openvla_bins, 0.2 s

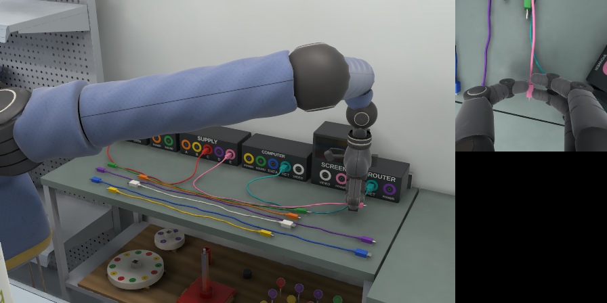R 339 143 1537, 2 90 43, 26 -42 87, 3, tips 0 -15 159, 15 8 161, -15 12 160. Base. Camera 824, -2 -91 -42

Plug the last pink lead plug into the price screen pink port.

128 126 127 128 128 128 0 128 128 128 128 128 128 128 128 128 128 128 128
